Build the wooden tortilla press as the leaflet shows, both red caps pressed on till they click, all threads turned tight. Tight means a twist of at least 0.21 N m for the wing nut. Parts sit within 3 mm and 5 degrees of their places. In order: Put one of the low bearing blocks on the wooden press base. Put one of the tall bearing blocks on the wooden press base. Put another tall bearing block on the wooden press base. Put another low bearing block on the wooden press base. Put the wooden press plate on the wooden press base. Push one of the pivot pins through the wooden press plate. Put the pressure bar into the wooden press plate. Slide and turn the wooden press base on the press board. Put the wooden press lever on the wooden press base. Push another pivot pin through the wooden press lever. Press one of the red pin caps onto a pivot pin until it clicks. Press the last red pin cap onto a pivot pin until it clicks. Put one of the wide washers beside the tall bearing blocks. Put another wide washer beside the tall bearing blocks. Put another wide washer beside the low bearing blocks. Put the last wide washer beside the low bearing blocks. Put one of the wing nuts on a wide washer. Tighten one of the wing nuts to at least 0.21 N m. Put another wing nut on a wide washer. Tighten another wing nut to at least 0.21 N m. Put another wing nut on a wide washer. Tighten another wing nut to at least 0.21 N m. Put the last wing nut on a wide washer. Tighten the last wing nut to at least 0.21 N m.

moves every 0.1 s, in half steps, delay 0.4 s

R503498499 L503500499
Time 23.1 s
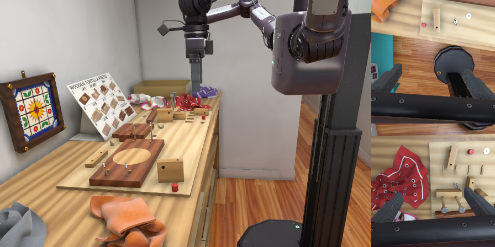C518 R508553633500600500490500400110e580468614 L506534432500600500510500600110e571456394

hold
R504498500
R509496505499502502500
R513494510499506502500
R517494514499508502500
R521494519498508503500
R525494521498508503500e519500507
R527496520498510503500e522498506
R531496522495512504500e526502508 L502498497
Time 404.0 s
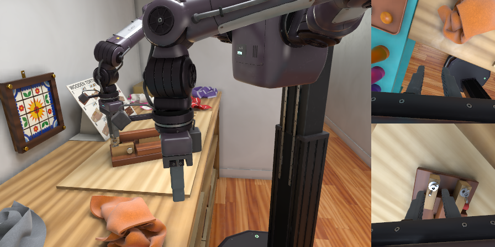C518 R429584473500600500431500573031e469481528 L493569355500600500487500599031e564479346

R502498501500386500500
R502500504500390500500
R503500502500406500500
R503506502500428500500
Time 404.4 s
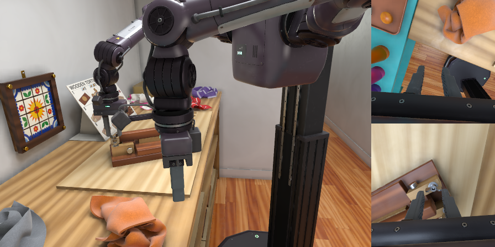C518 R429585473500600500400500496031e469482528 L493569355500600500487500599031e564479346

R502530501500460500500
R501550503500486500469
R502538504
hold
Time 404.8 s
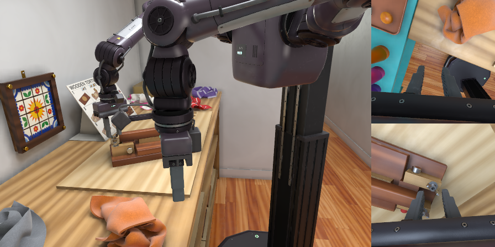C518 R429585473500600500434500425031e470479527 L493569355500600500487500599031e564479346

hold
R503498502
hold
hold
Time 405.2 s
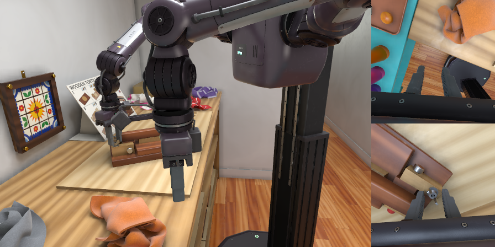C518 R429592473500600500449500414031e469482524 L493569355500600500487500599031e564479346

hold
R502498501500546500500
R502498501498594499500
R502498501498610499500
R502498501500610500500
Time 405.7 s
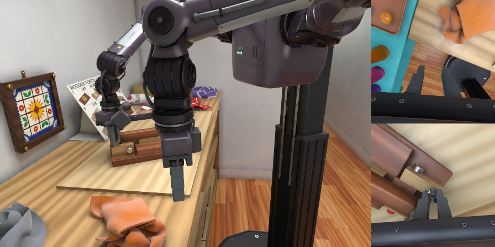C518 R429592473500600500449500414012e469482524 L493569355500600500487500599031e564479346

R502498501500610500500
R502498501498610499500
R503498502498610499500
R503498502500610500500
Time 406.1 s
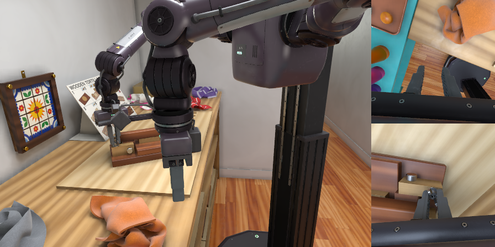C518 R429592473500600500411500454012e468486527 L493569355500600500487500599031e564479346

R503498502500610500500
R503498502499610502500
R503498502500610500500e503520499
R503498502498610499500e500506496
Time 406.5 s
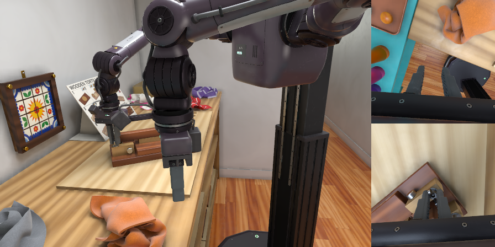C518 R429593473500600500403500525012e468492529 L493569355500600500487500599031e564479346

R503498502500610500500e499500490
R504498500500608500500e501500491
R504498500500610500500e499504490
R504498500500610500500e499504490
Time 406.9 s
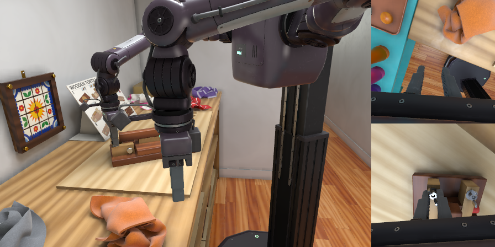C518 R429593473500600500454500589012e468497531 L493569355500600500487500599031e564479346

R504498500500610500500e501500491
R504498500500610500500e499502490
R503498499500610500500e500500493
R503498499498610499500e500502493 Le489502503
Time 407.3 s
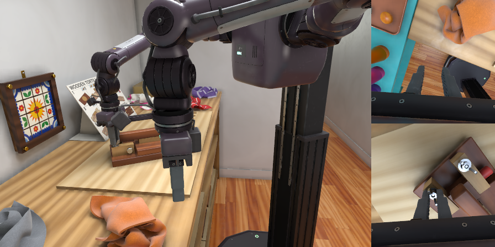C518 R429593473500600500534500594012e468497531 L493569355500600500487500599031e564479346

R503498499500610500500e502504492
R503498499500610500500e502502492
R503498499497610501500e499498495
R502498501499610502500
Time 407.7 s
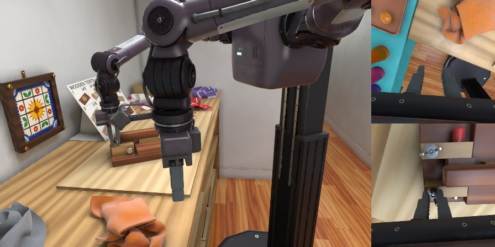C518 R429593474500600500596500527012e468497531 L493569355500600500487500599031e564480346

R502498501500610500500e501500491
R502498501498610499500
R502498501499610502500
R502498501499602502511e499520497
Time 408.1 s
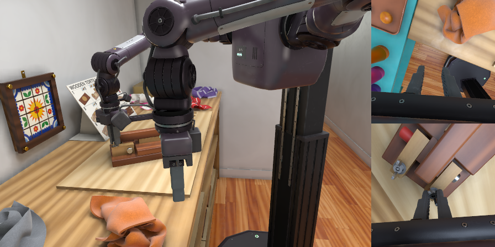C518 R429593474500600500585500447012e468497531 L493569355500600500487500599031e564480346

R502498501498564499500
hold
R502498501500504500500
hold
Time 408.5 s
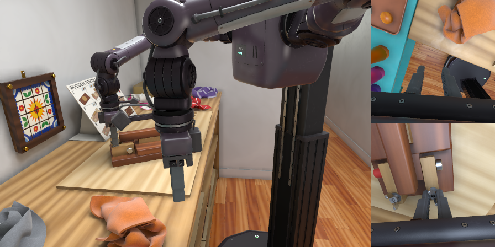C518 R429593473500600500518500402012e469499531 L493569355500600500487500599031e564479346

hold
R502496504499492502500
R503484502499452502500e497476494
R502470501500408500500e496452486
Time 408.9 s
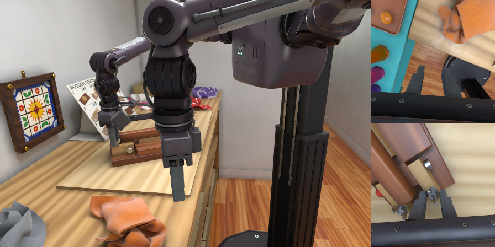C518 R429593473500600500489500401023e469500531 L493569355500600500487500599031e564479346

R502462501500390500500e499450486
R502464504500388500508e501460491
R502478504500386500500e501468487
R502492504500386500500
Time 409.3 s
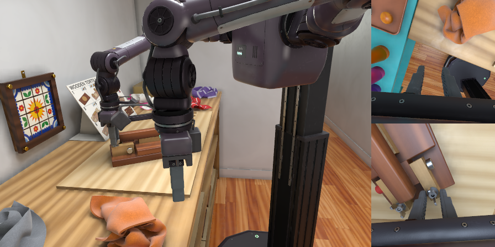C518 R429591473500600500504500400023e469498532 L493569355500600500487500599031e564479346

R502498501500388500500
R502498501500388500500
R502498501500386500500e502474480
R502498501500386500500e501482482
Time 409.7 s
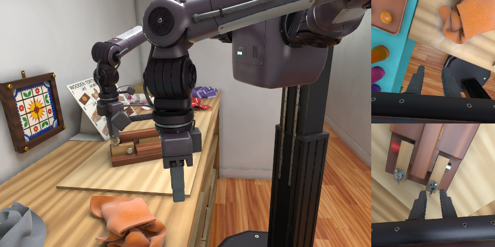C518 R429585473500600500578500437023e469488531 L493569355500600500487500599031e564479346

R503498502499388502500
R502500504499388502500e499504495
R501498503500386500500e499508495
R500500504500386500500
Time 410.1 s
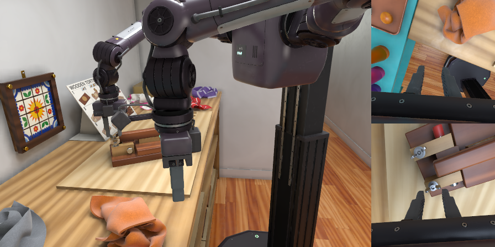C518 R429585473500600500598500518031e469483529 L493569355500600500487500599031e564479346

R501500503500388500500e500502493
R503498502499388502500e499504495
R503498502499386502500e499504495
R501498503500386500500e499508495
